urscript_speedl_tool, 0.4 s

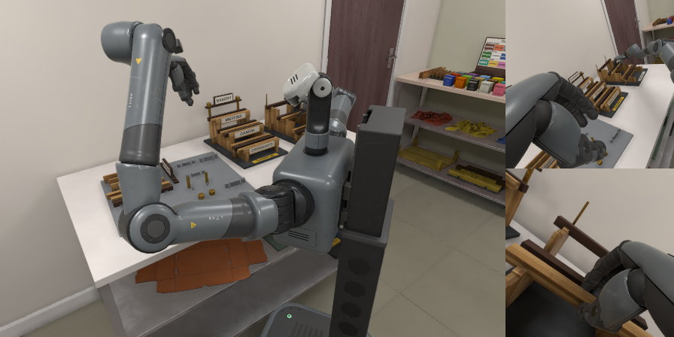R 230 614 1745, -30 91 26, -60 -40 69, 12, tips 16 33 123, 25 61 124, 6 61 124, -14 61 121. L -163 232 816, 33 92 23, -4 25 -97, 29, tips 17 -24 123, 26 -70 125, 6 -70 124, -15 -70 121. Base. Camera 728, -1 48 88, 100 3 0

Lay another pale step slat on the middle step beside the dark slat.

speedl(in_tool([0.000, 0.001, -0.004, 0.00, 0.00, 0.00]), a=5) # right
rq_move(211) # right
set_thumb([-0.007, -0.056, 0.018]) # right
set_index([0.002, 0.033, 0.010]) # right
set_middle([0.000, 0.019, 0.004]) # right
set_ring([0.000, 0.009, 0.003]) # right
speedl(in_tool([0.000, 0.000, 0.000, 0.00, 0.00, 0.00]), a=5) # left
rq_move(178) # left
set_thumb([0.000, 0.000, 0.000]) # left
set_index([0.000, 0.000, 0.000]) # left
set_middle([0.000, 0.000, 0.000]) # left
set_ring([0.000, 0.000, 0.000]) # left
set_base([0.000, 0.000, 0.000])
